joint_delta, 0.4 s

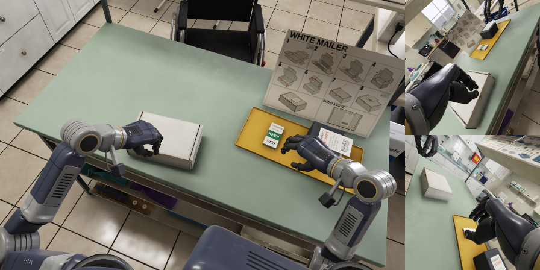R joints 44 31 -17 120 62 -97 -25, 455 -214 1028, 34 25 -91, 72 56 42, 31, tips 15 24 124, 21 70 125, 4 70 125, -12 70 122, -28 72 109. L joints 66 70 -63 107 93 -76 -20, 458 187 1029, 10 -14 -98, -56 81 -17, 2, tips 15 -36 125, 21 -52 126, 4 -55 126, -13 -57 121, -27 -60 109. Torso joints 549. Base. Camera 58 64 1753, 54 -2 -84, 2 -100 4

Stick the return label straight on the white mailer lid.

R498500499500498501501499t500500500i500499500m500500500r500500500l500500500 L500499500497501500497498t500490497i500505498m500504500r500506500l500507500 B483423585
